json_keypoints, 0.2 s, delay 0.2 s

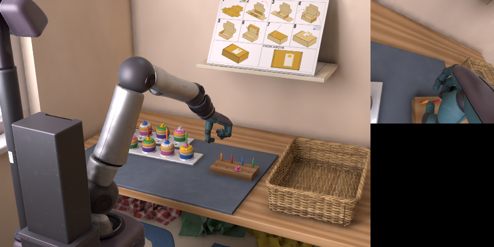R 598 -111 106, 1 0 -100, 89 -46 0, 13, tips 17 27 106, 17 68 107, 6 44 74, -10 40 66, -21 39 60. Camera -892 -821 830, 81 46 -37, 49 -87 -2
{"arm": {"points": [596.9, -111.3, 225.7, 582.7, -103.2, 105.6, 612.3, -118.7, 105.7], "thumb": [17.2, 27.2, 106.1], "index": [17.3, 67.6, 107.2], "middle": [6.3, 43.6, 73.9], "ring": [-10.0, 40.0, 66.1], "little": [-21.1, 38.9, 59.7]}}

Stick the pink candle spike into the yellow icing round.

{"arm": {"points": [560.7, -201.2, 190.7, 546.8, -192.2, 70.7, 575.1, -209.9, 70.7], "thumb": [17.2, 27.1, 106.5], "index": [17.3, 67.6, 107.1], "middle": [6.3, 43.7, 73.7], "ring": [-10.0, 39.9, 66.0], "little": [-20.8, 38.9, 59.7]}}
